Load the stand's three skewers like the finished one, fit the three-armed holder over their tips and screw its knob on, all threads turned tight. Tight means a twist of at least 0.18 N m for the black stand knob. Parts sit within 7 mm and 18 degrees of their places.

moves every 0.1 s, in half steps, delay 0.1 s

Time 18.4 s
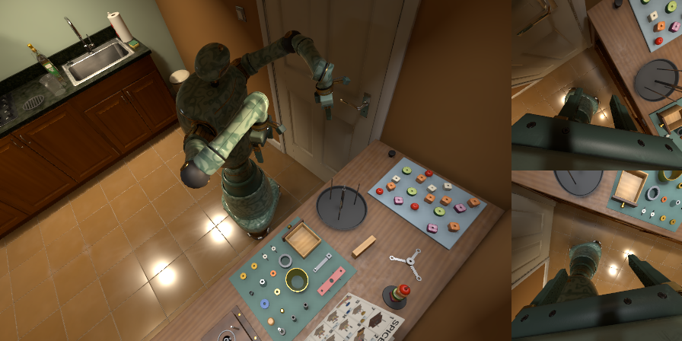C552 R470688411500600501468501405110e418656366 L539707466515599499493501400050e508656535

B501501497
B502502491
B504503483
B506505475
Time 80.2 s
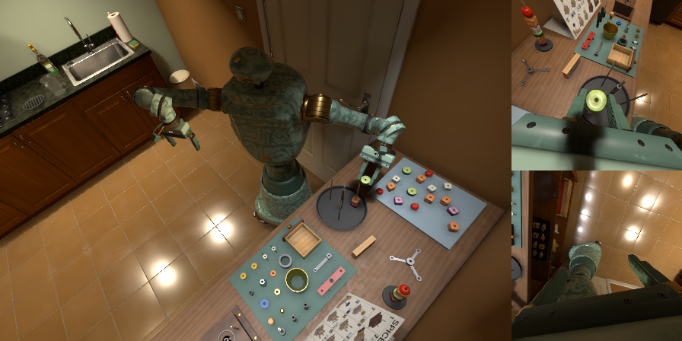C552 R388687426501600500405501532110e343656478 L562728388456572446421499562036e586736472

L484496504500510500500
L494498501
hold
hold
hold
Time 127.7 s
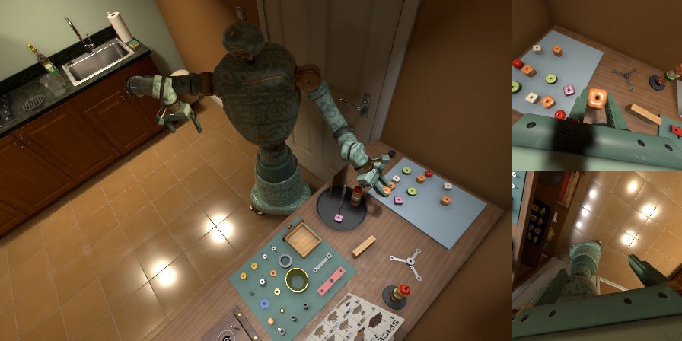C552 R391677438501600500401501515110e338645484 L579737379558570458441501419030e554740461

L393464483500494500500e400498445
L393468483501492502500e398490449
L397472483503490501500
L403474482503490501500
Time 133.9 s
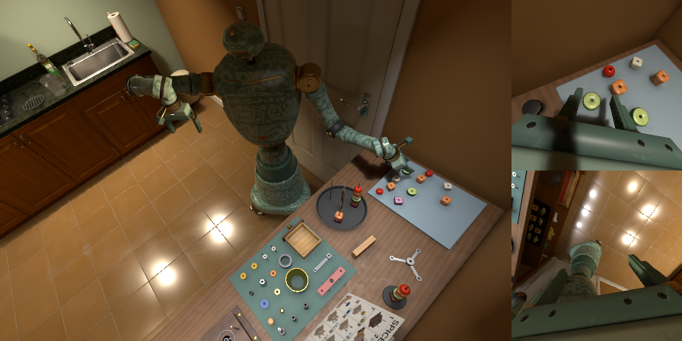C552 R391677439501600500401501515110e338645484 L625767427569572501500502400051e551750484

L504506504
hold
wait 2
L500510500
L498522501
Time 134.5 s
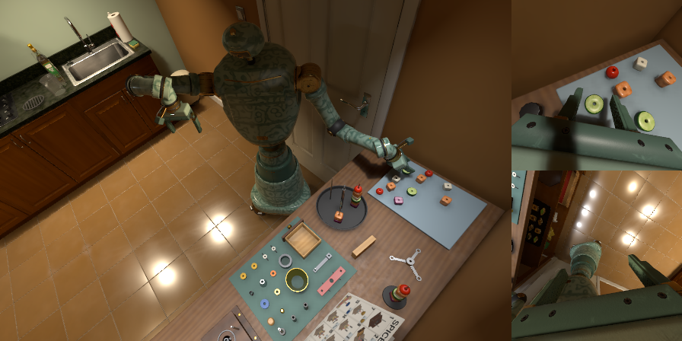C552 R391677439501600500401501515110e338645484 L626768428569572502501502400051e553750486

L498528501
L500526500
L500524500
L500520500500500500497
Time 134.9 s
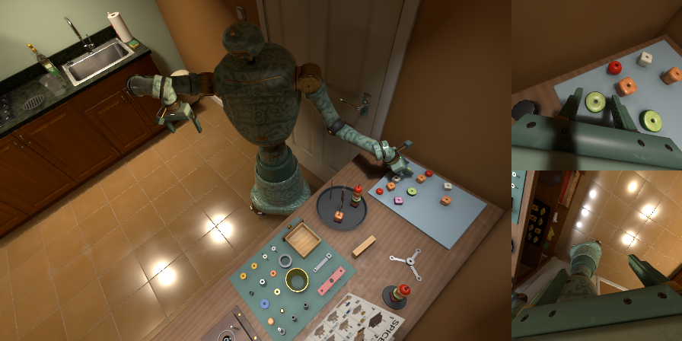C552 R391677439501600500401501515110e338645484 L626773428569572502501502400051e552750487

L500514500500500500496
hold
L501500502500500500497
hold
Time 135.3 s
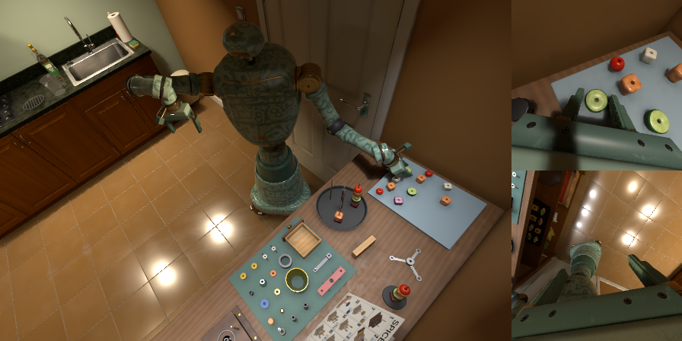C552 R391677439501600500401501515110e338645484 L626776428570572502501502400047e552750488

L500500500500500500497
hold
L500500500500500500497
hold
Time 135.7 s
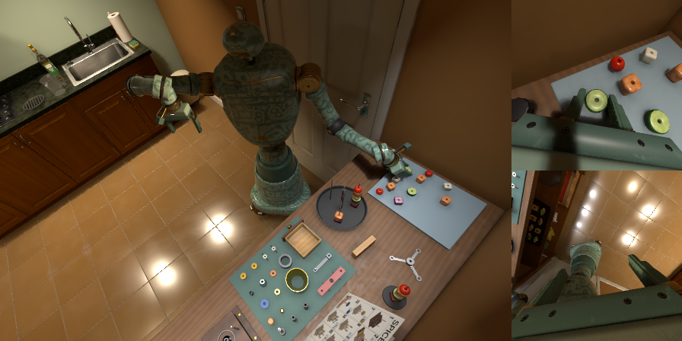C552 R391677439501600500401501515110e338645484 L626777428570572502501502400041e552750488

L500498500500500500497
hold
hold
L499478503
L498456501
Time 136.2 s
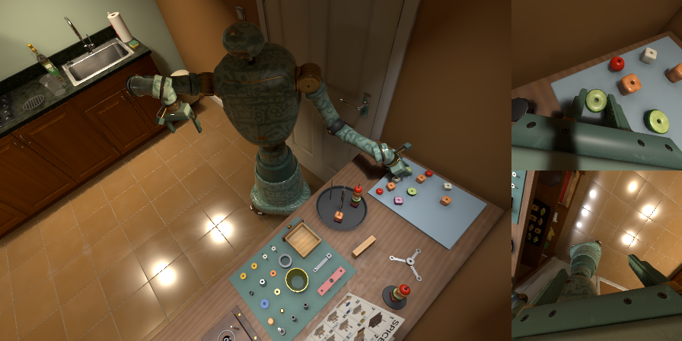C552 R391677439501600500401501515110e338645484 L626776428570572502501502400036e552750488

L490430494500504500500e497496481
L478416482500506500500e494496470
L459418467500510500500e485498458
L440432452500514500500
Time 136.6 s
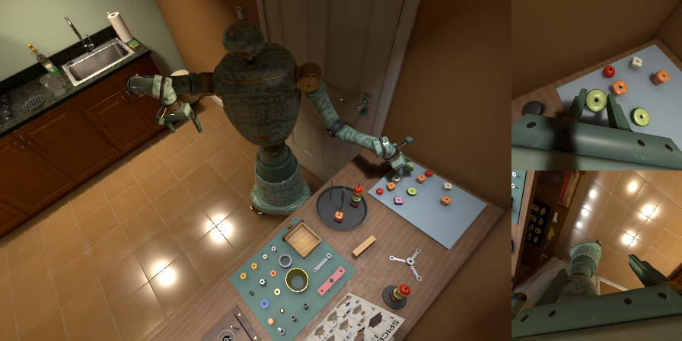C552 R391677439501600500401501515110e338645484 L625766427570572501499502400036e551750484

L428440442500516500500
L426446439500516500500
L424452438500516500500
L421456437500516500500e466492450
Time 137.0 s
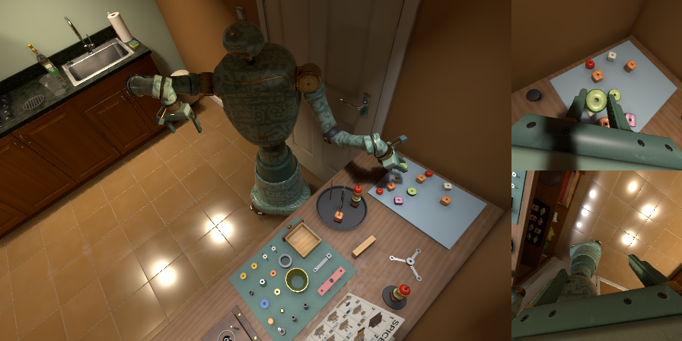C552 R391677439501600500401501515110e338645484 L612752416569572493489501401036e545750473

L419460438500516500500
L419462438500516500500
L417464439500516500500
L415466438499516498500
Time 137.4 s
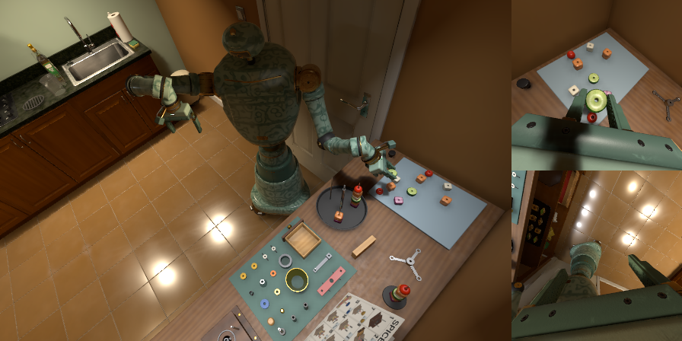C552 R391677439501600500401501515110e338645484 L593742401568572484476502403036e536748462

L414470441499514498500
L412472441500514500500e459480463
L410472442500516500500
L410474447498514501500
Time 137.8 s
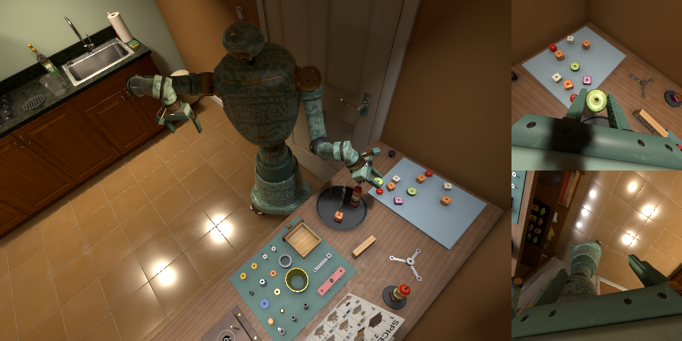C552 R391677439501600500401501515110e338645484 L575735388566571477465502406036e527744453

L407478449498514501500
L403480450500514500500
L405482458501512502500e452478477
L412486468501508502500
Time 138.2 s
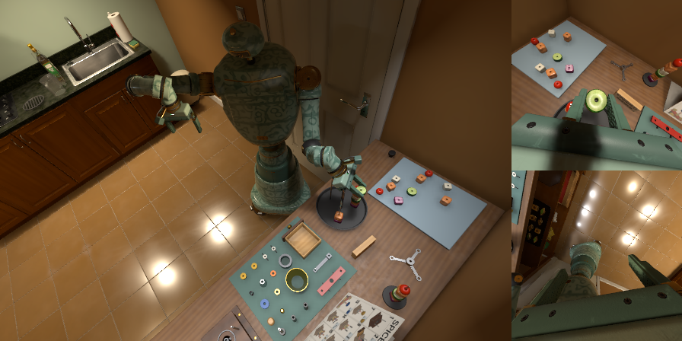C552 R391678439501600500401501515110e338645484 L555730377564571470456502410036e516739447

L431490479501506502500
L453494486498506501500
L477498494
hold
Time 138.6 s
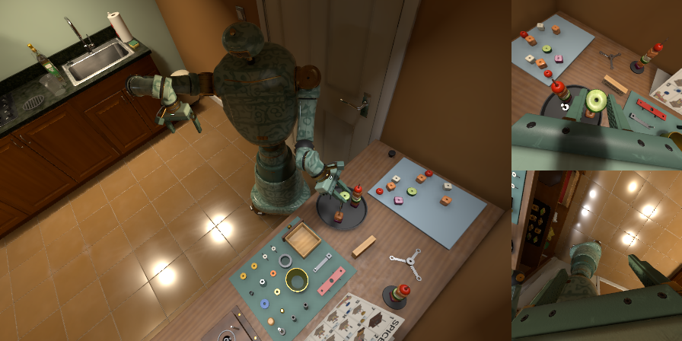C552 R391678438501600500401501515110e338645484 L540728372562572467452501413036e508736445

L498500501
hold
hold
hold
L501510502
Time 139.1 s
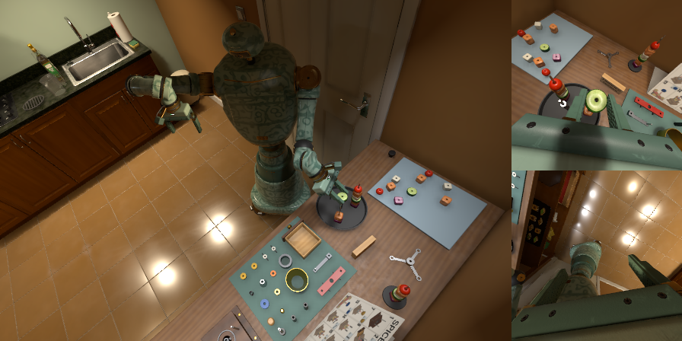C552 R391677439501600500401501515110e338645484 L539728372561572466451501413036e507736445

L500520500
L500526500
L500530500
L501546502
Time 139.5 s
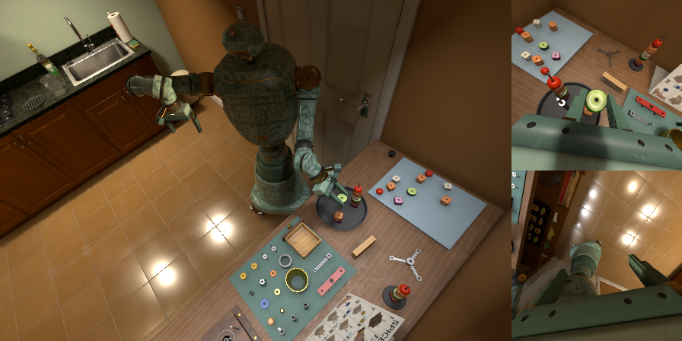C552 R391677439501600500401501515110e338645484 L539731372561572466451501413036e508737446

L501564502e524526526
L499584503e531530534
L498598501e532530537
L499596503e528524533
